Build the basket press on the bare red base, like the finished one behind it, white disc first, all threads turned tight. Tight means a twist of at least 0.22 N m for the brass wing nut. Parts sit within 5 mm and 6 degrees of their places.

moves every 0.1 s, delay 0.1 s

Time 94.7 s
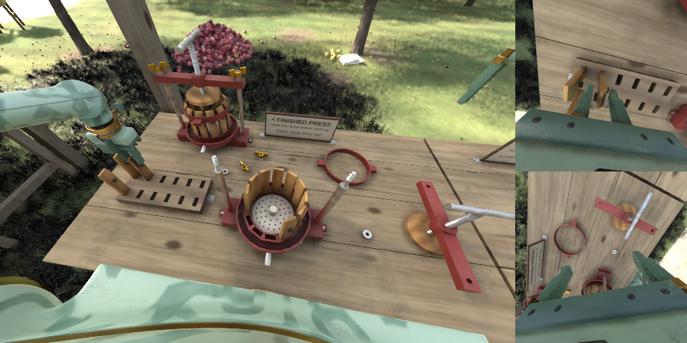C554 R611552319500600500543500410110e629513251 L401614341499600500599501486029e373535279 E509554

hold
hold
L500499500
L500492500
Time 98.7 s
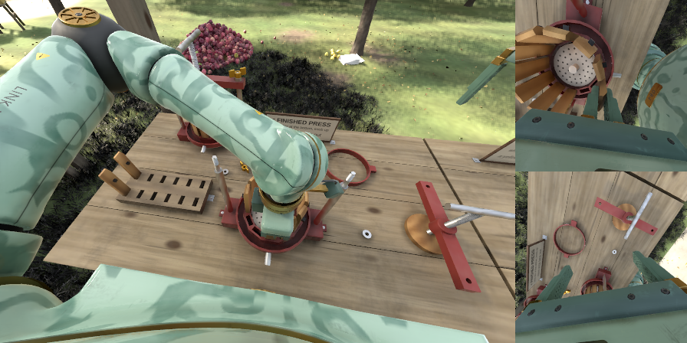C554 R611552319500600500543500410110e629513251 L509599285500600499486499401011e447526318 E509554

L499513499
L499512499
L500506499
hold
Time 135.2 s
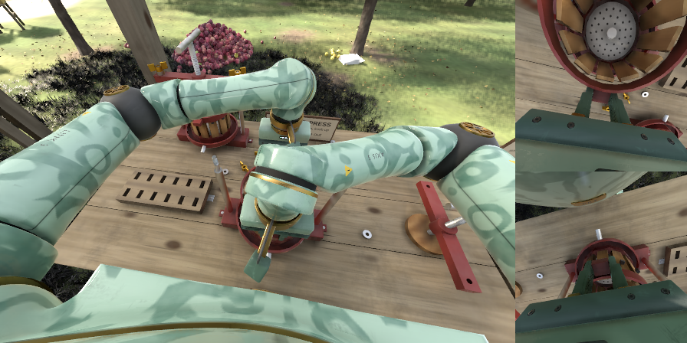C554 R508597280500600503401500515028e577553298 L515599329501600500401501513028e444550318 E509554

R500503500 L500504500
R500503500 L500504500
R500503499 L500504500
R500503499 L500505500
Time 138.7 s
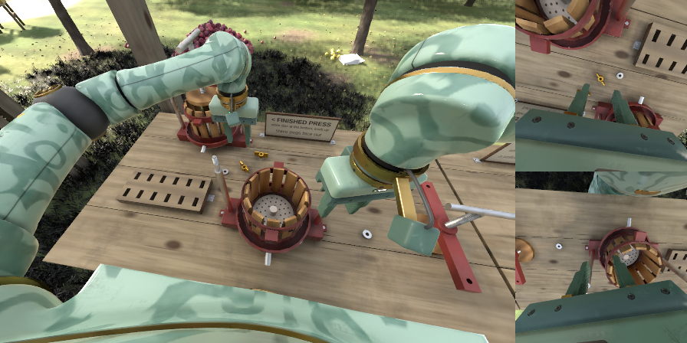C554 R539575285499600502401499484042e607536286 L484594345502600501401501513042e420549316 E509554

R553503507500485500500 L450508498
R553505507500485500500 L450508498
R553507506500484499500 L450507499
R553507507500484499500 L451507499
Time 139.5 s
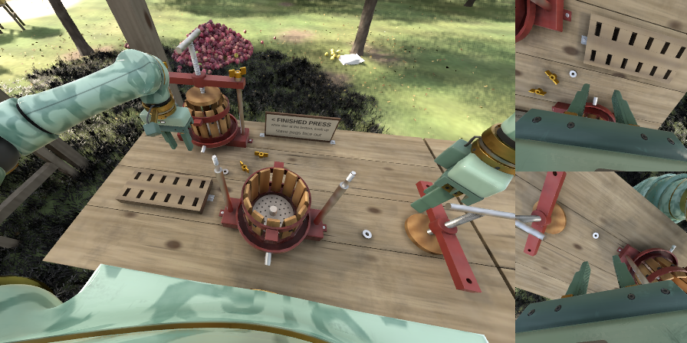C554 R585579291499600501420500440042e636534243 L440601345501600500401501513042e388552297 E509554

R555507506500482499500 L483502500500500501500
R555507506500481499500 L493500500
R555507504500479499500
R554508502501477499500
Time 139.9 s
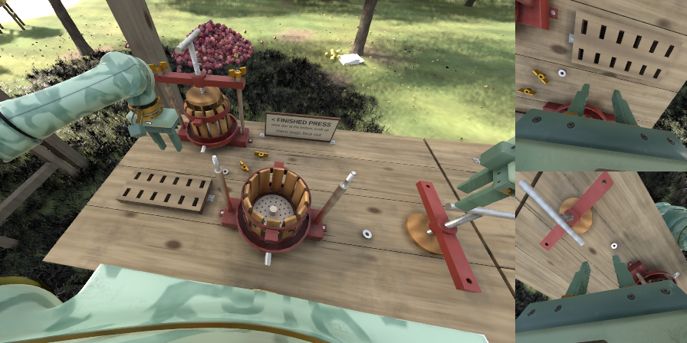C554 R609582294499600500440499420042e638536229 L433602345501600500401501513042e384552292 E509554

R552512501501475499500
R549519500500474499500
R539523499499478499500
R522522498500488499500
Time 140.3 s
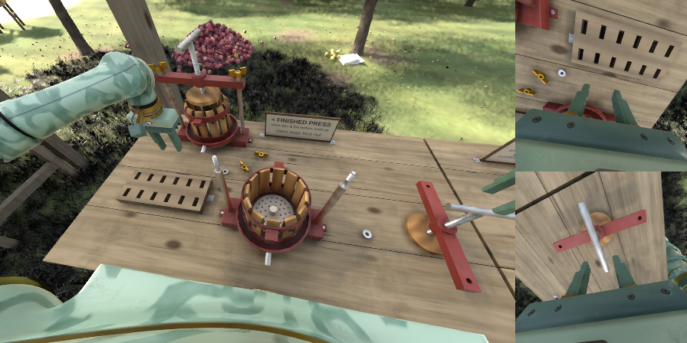C554 R630588295499600500474499403042e639537223 L433602345501600500401501513042e384552293 E509554

R509516498500495499500
R503508498
hold
R500500500
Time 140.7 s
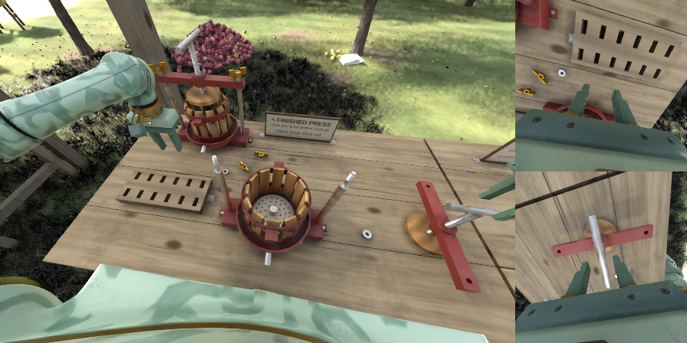C554 R634594294499600499482499402042e639538222 L433602345501600500401501513042e384552293 E509554

hold
hold
R501503499
R501507499501501500500
R502513498
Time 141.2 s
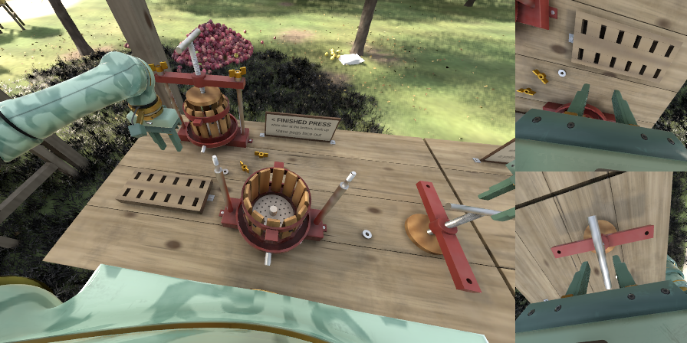C554 R634595294500600499481499402042e639538222 L433602345501600500401501513042e384552293 E509554

R502518498501501500500
R502519499
R500518499
R499513500
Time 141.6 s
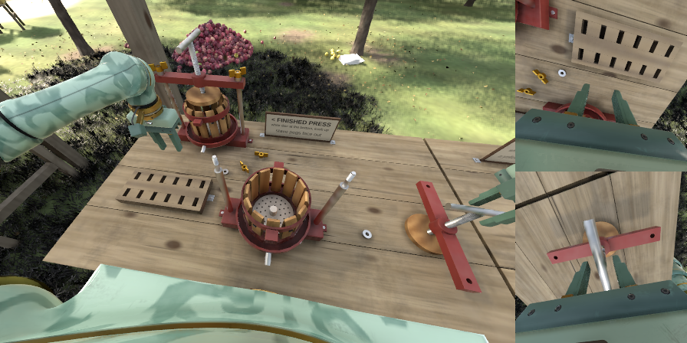C554 R635601294500600500480500402042e639539222 L433602345501600500401501513042e384552293 E509554

R500508500500500500460
R500504499500500500460
R500501499500500500475
hold
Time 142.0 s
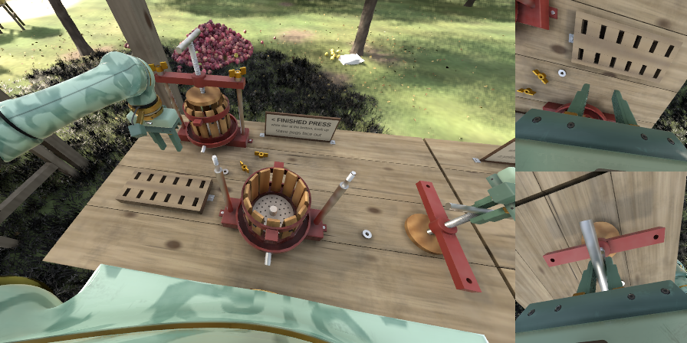C554 R635606294500600500480500402017e639539222 L433602345501600500401501513042e384552293 E509554

R500499500
R500495500
R499488500
R497473501500503499500
R492461504501507499500
R482453509501515500500
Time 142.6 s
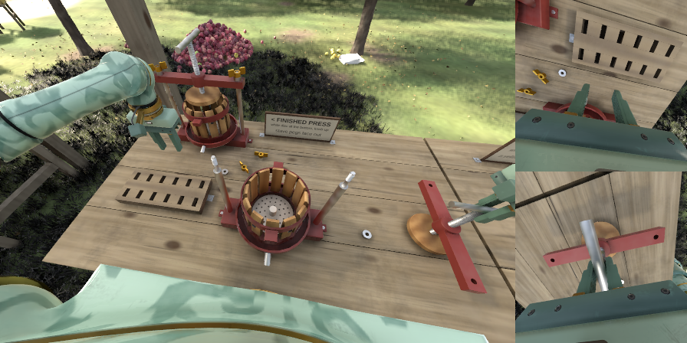C554 R634601294500600499479499402018e638539222 L433602345500600500401500513042e383552292 E509554

R472452514500524500500
R464458518501531500500
R459465520501535500500e498492529
R457469520500537499500e496490533
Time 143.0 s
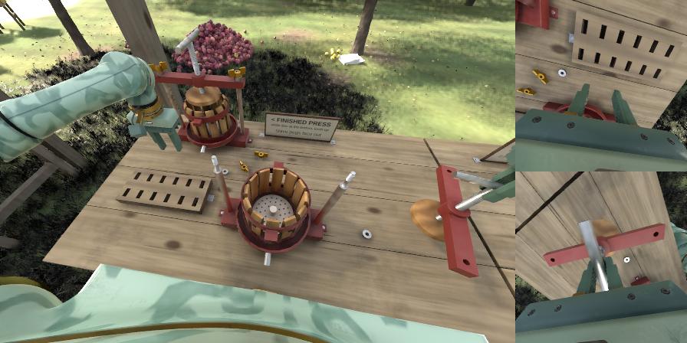C554 R626585298500600499452499412018e638537229 L433602345500600500401500513042e383552292 E509554

R456472521500538499500e493490537
R455474521500536499500e491491537
R454474519500534500500 Le501504500
R453474518500531500500
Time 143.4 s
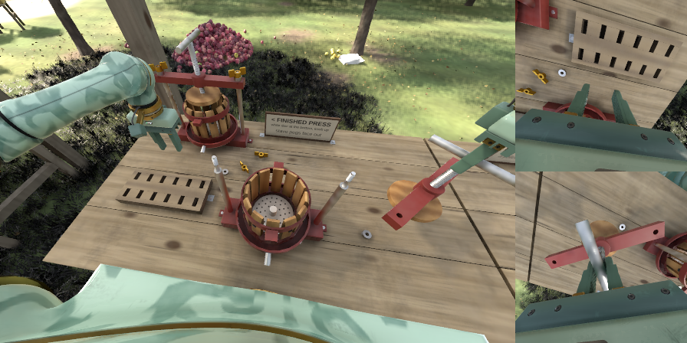C554 R604573309500600500409500458018e635533245 L433602345500600500401500513042e384552292 E509554

R454474517500526499500
R454473515501521499500
R453473513501518500500
R453473512500513500500
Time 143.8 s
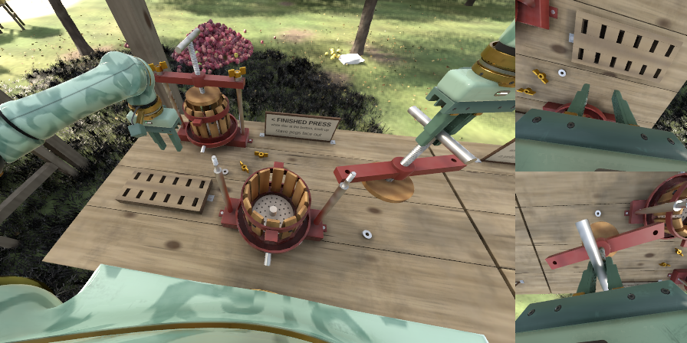C554 R583562316501600500400501499018e627529263 L433602345501600500401500513042e384553292 E509554

R454472511500508500500
R453472510501504500500
R452472507
R451473504
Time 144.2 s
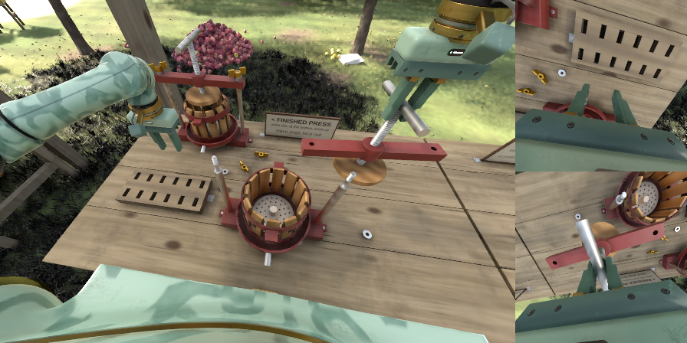C554 R565553321500600500401500514018e614523278 L433602345500600500401500513042e384553292 E509554

R451474502
R451476497e464481517
R450479493501500500500e464482514
R451482486e463485513
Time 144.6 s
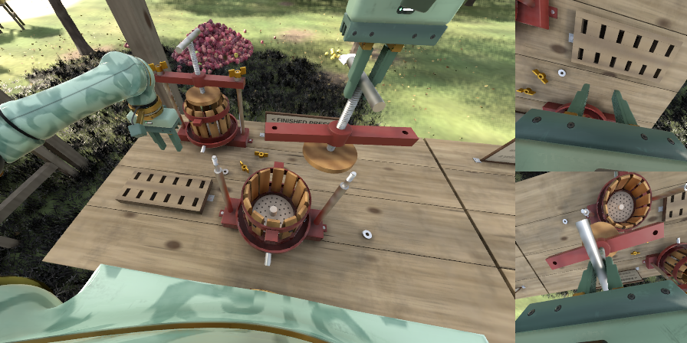C554 R540542323500600500401500514018e598515288 L433602345501600500401500513042e384553292 E509554

R453486481500500499500e466492511
R459492480e469497510
R466497483e475498507
R479502488e487502504
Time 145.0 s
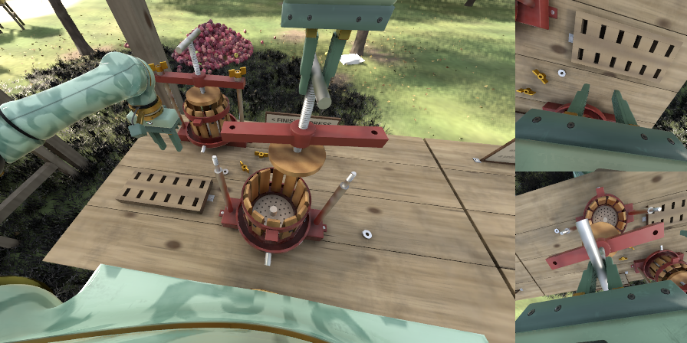C554 R522538317500600500401500515018e582511293 L433602345501600500401501513042e384553292 E509554

R491505494e495506503
R498502498e499503501
R500498499500500500500e501498499
Re502496498
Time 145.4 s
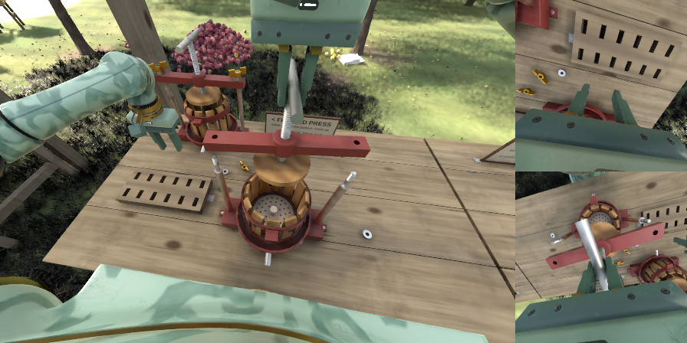C554 R513540313500600500401500514018e577514295 L433602345501600500401501513042e384553292 E509554

hold
hold
R500496495500501500500
R499497490500503500500
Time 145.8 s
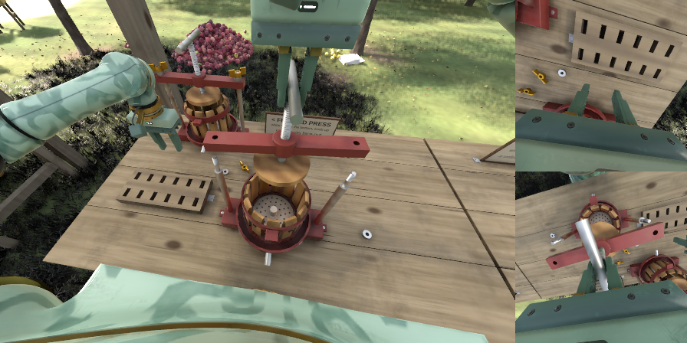C554 R513540313500600500401500515018e578513295 L433602345501600500401501513042e384553292 E509554

R498497484500504500500e503500499
R498497480500504500500e502499499
R498497483500504499500e501498499
R499497488500503499500e500497499
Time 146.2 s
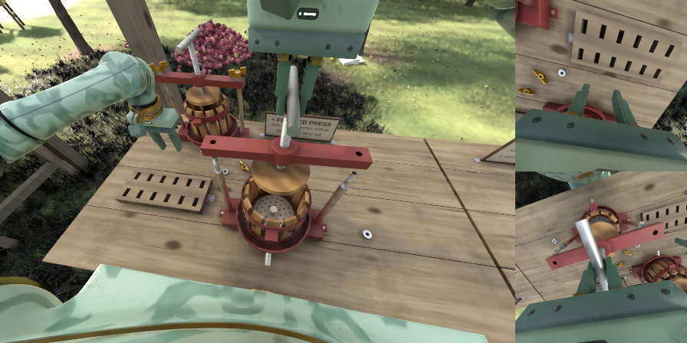C554 R513541308500600500402500519018e578514295 L433602345501600500401501513042e384553292 E509554

R499497493e500497499
Re501499499
hold
hold
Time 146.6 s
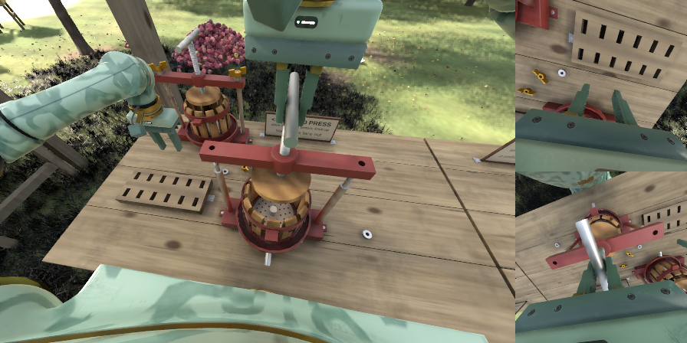C554 R512541304500600500403500523018e578514295 L433602345501600500401501513042e384553292 E509554

hold
hold
R500495498
hold
R499496498
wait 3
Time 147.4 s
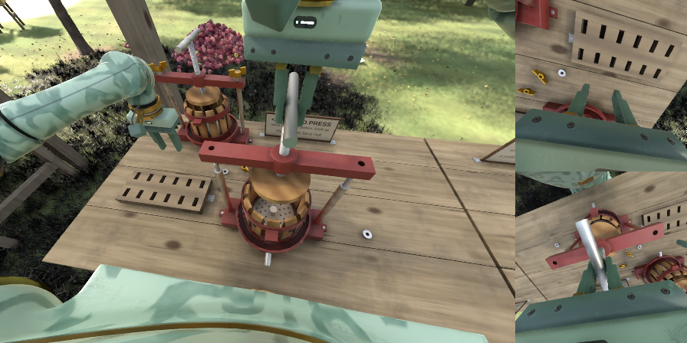C554 R512541304500600500403500523018e578514295 L433602345501600500401501513042e384553292 E509554

hold
R500496499
hold
R500498499
R500500499
R500502499
R500503499
R500503498
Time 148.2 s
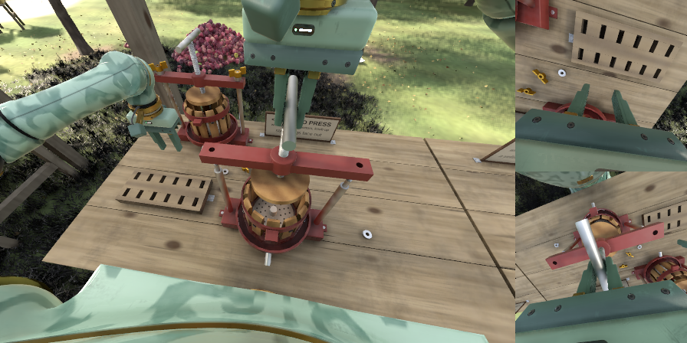C554 R512543304500600500403500523018e578515296 L433602345501600500401501513042e384553292 E509554

R500500498
hold
hold
R500496499
hold
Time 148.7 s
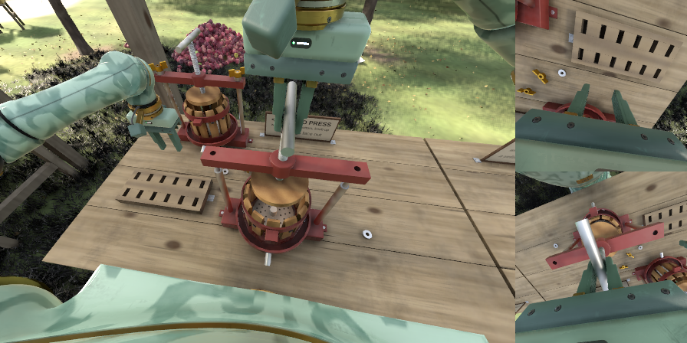C554 R512545304500600500403500523018e578517296 L433602345501600500401501513042e384553292 E509554

R501498500
R500500499
R500501499
R500500499
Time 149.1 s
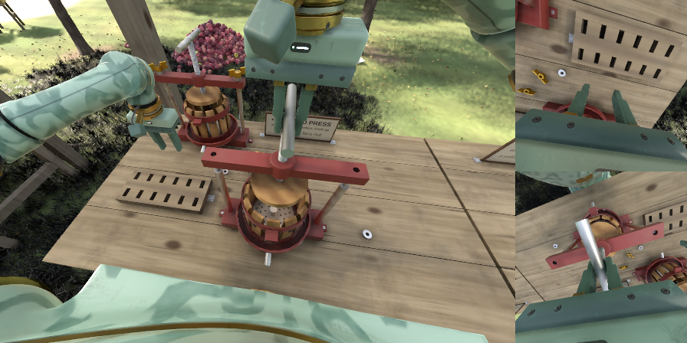C554 R512546304500600500403500523018e579518296 L433602345501600500401501513042e384553292 E509554

R500500499
R500501499
R500501499
R500500499
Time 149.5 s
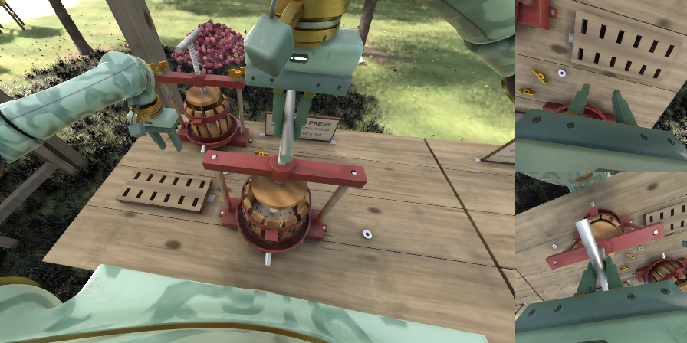C554 R512548304500600500403500523018e579519297 L433602345501600500401501513042e384553292 E509554

R500500499
R500501498
R500501498
R500500499
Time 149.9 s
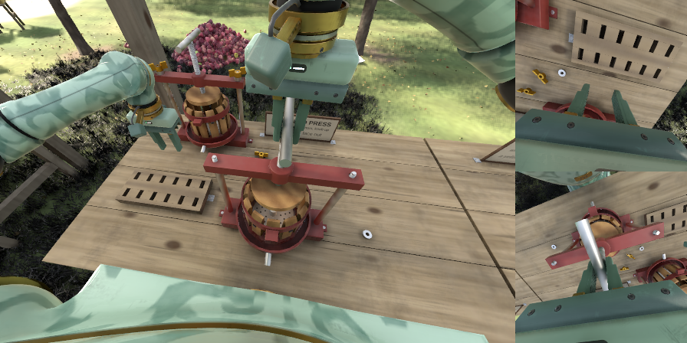C554 R512550304500600500403500523018e579521297 L433602345501600500401501513042e384553292 E509554

R500500499
R500500499
R500501499
R500501499
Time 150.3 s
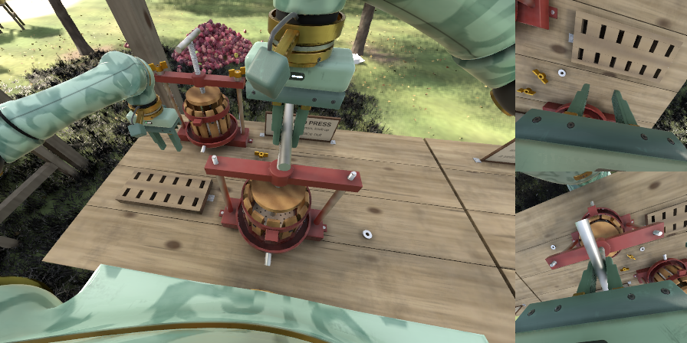C554 R512552304501600500403500523018e579522297 L433602345501600500401501513042e384553292 E509554

R500499499
hold
R500497498
hold
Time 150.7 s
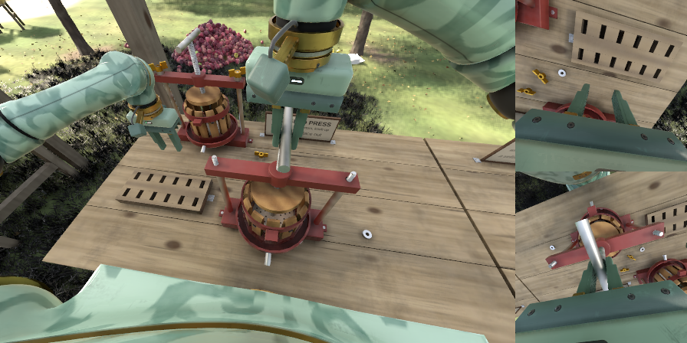C554 R512553304500600500403500523018e580524298 L433602345501600500401501513042e384553292 E509554

R500497499
R500496499500500500500
hold
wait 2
R500499499500500500516
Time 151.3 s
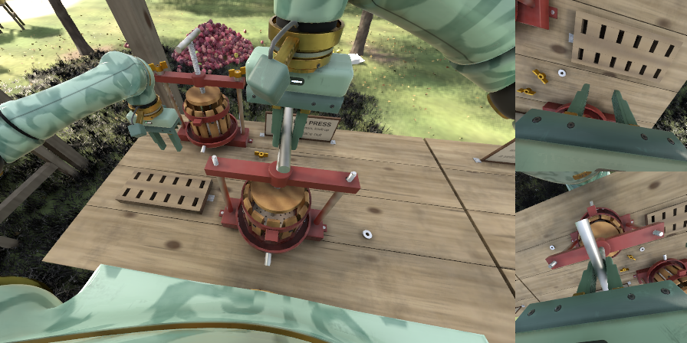C554 R512553304500600501403500523018e580523297 L433602345501600500401501513042e384553292 E509554

hold
R500500499
hold
R500497499
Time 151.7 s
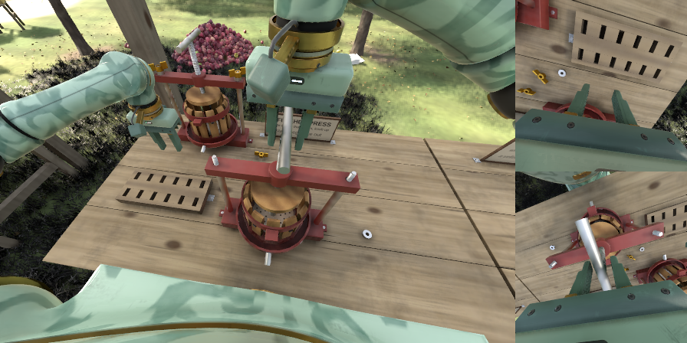C554 R512553304500600501403500523034e580523298 L433602345501600500401501513042e384553292 E509554

R500488499
R502477499
R506464499
R516464495500501500503
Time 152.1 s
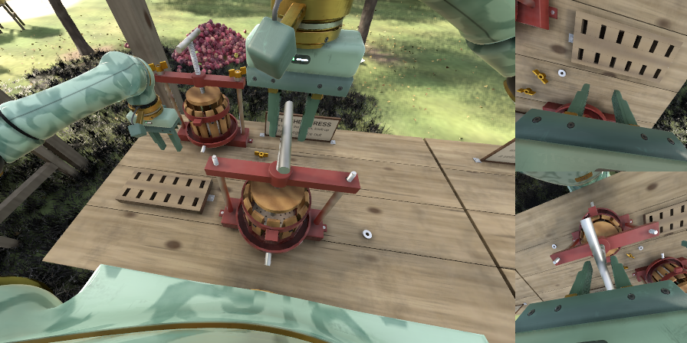C554 R513546304500600500403500523034e580519297 L433602345501600500401501513042e384553292 E509554

R532486490
R545509486
R548523486499499500500
R545529486e544529484
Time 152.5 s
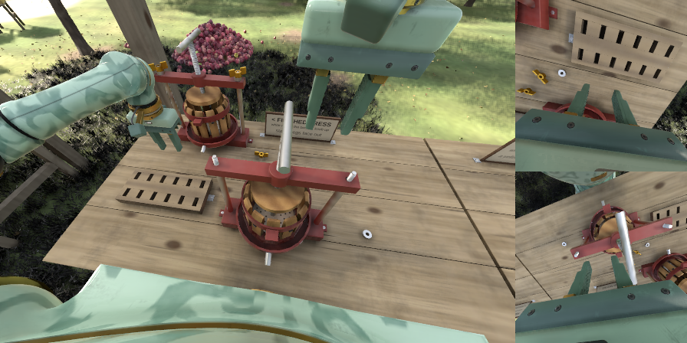C554 R528543300499600501403499523037e591515291 L433602345501600500401501513042e384553292 E509554

R542532486
R541534486499500499503
R541535487
R541535487500500500500
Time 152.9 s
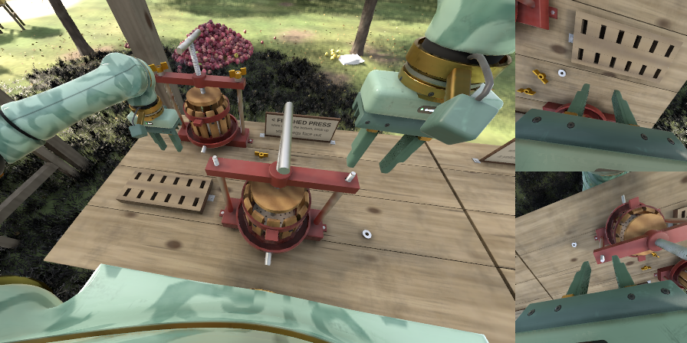C554 R547558295500600500403500523040e611528283 L433602345501600500401501513042e384553293 E509554

R540536487
R538535487
R538536488
R538537489500500500503
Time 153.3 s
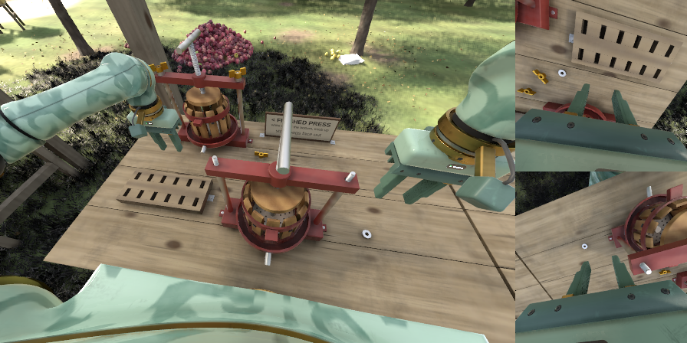C554 R565574289500600500403500523040e627539265 L433602345501600500401501513042e384553292 E509554

R537537489
R537537489
R536539490500501500500
R534540492
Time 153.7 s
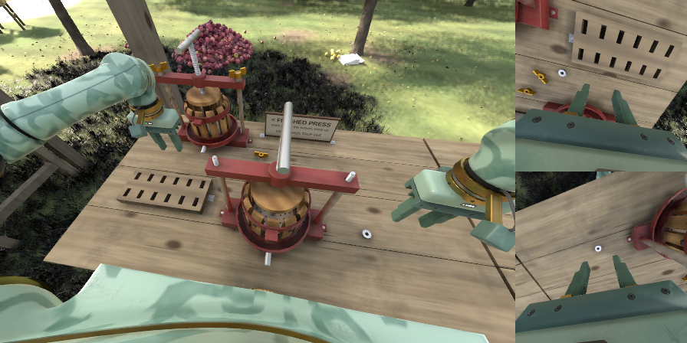C554 R580589285500600500403500523043e636544242 L433602345501600500401501513042e384553292 E509554

R532542493
R524543498501500500503
R508544507
R492543515
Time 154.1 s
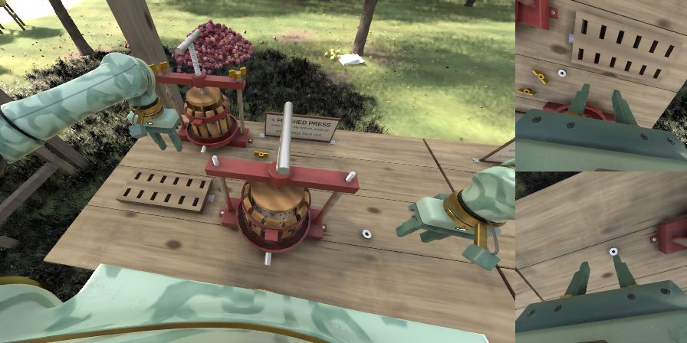C554 R594611284500600500403500523046e638544228 L433602345501600500401501513042e384553293 E509554

R480540521
R477535520500501500500
R485528512
R494518504
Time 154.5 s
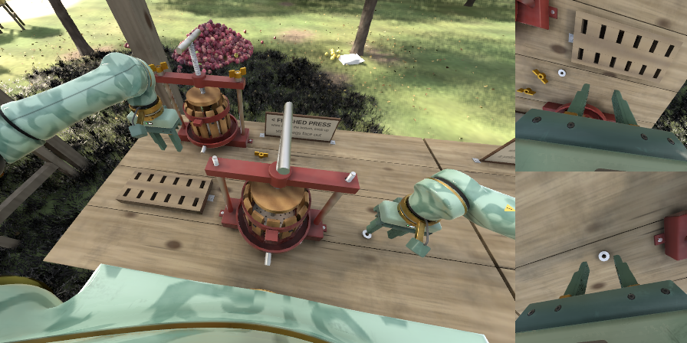C554 R587628291500600499403500524046e635555239 L433602345501600500401501513042e384553292 E509554

R498508501
hold
R499499500
hold
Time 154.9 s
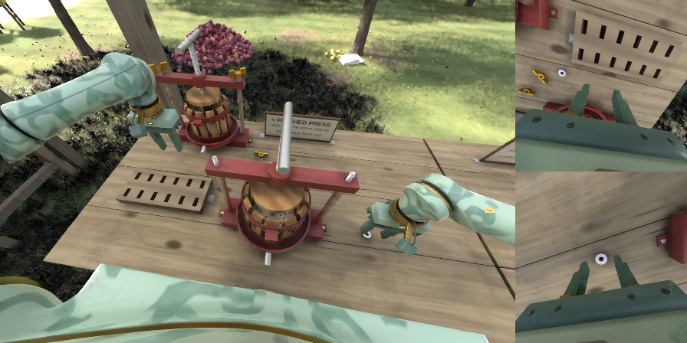C554 R586632292500600500403500524046e634558241 L433602345501600500401501513042e384553292 E509554

hold
hold
R500500501
hold
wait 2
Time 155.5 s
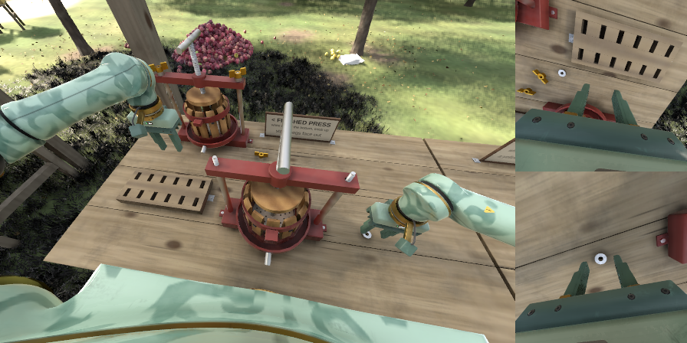C554 R586632292500600500403500524046e634558241 L433602345501600500401501513042e384553292 E509554

R500504501
R501509502
R502516503500499500500
R503521503
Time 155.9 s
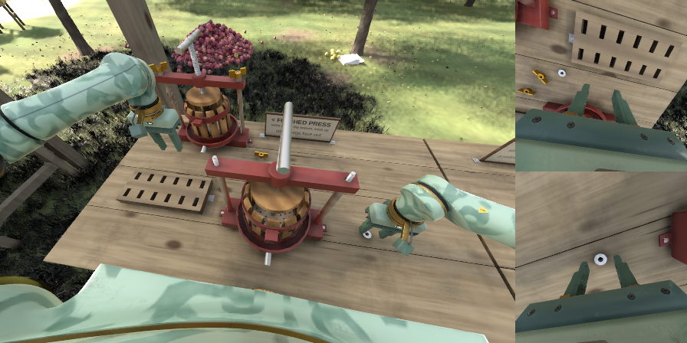C554 R586635293500600500403500524046e633559242 L433602345501600500401501513042e384553292 E509554

R502518502
R500512500
R500506499
hold
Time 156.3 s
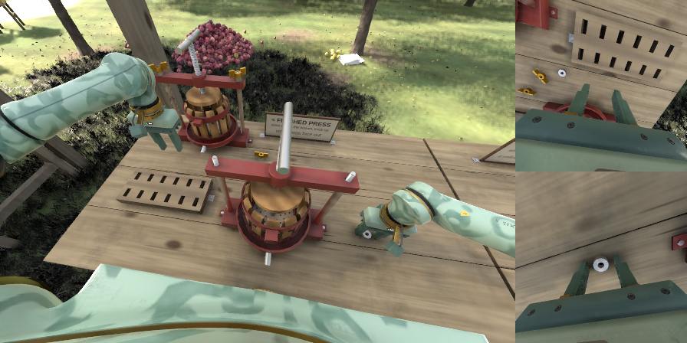C554 R587642294500600500403500523046e632563243 L433602345501600500401501513042e384553292 E509554

hold
R500499500500500499460
R500499500500500499460
R500499500500500500465
hold
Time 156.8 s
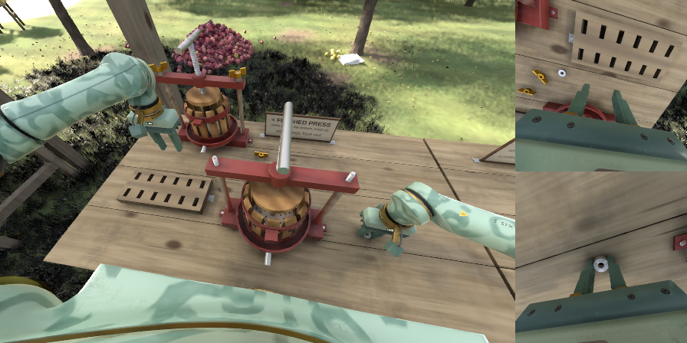C554 R587642294501600500403501523023e632563243 L433602345501600500401501513042e384553292 E509554

R500498500
R500491500
R499481500
R495467500
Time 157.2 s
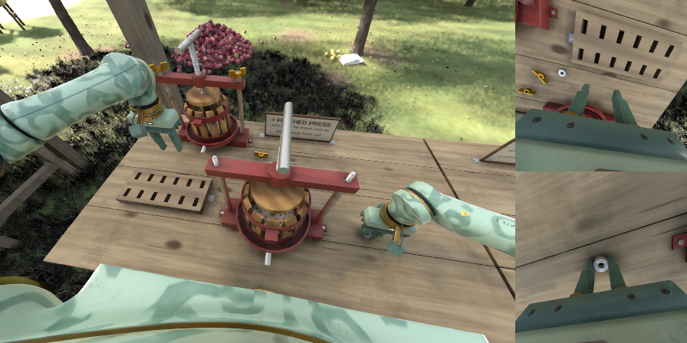C554 R587640294500600500403500523023e632562243 L433602345501600500401501513042e384553292 E509554

R491456500
R487450500
R484450500
R482450501
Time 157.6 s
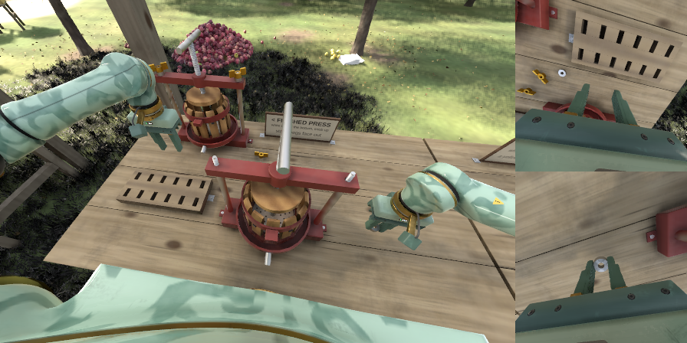C554 R583623294500600500403500523023e634556243 L433602345501600500401501513042e384553293 E509554

R481450501
R481451501
R480451501
R479451501
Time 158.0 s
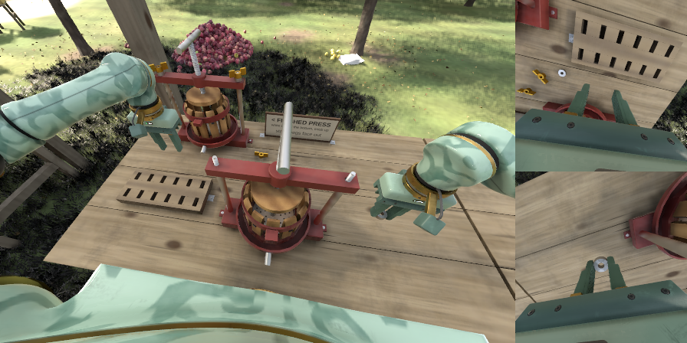C554 R575600294500600501403500523023e633551250 L433602345501600500401501513042e384553293 E509554

R479451501
R479451501499499499500
R477452502
R474453502
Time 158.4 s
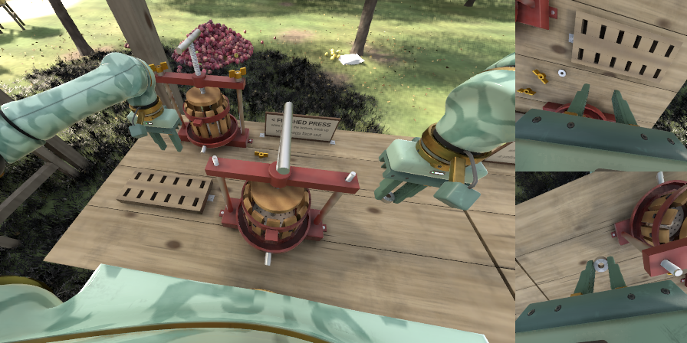C554 R567581294500600500403500523023e628542263 L433602345501600500401501513042e384553292 E509554

R471458502
R464470503
R461484504
R472501503
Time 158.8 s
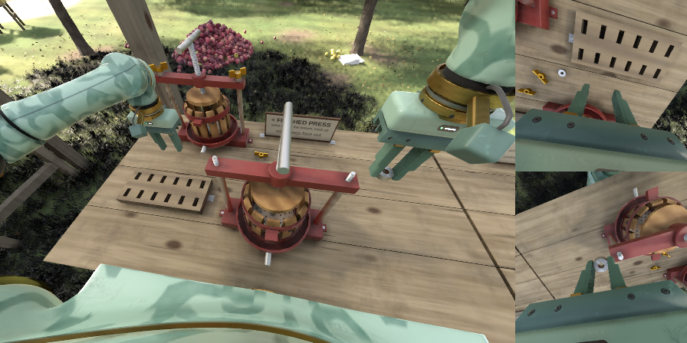C554 R552561295500600500403501523023e617532277 L433602345501600500401500513042e384553293 E509554

R487512501
R497510499
R500503499
hold
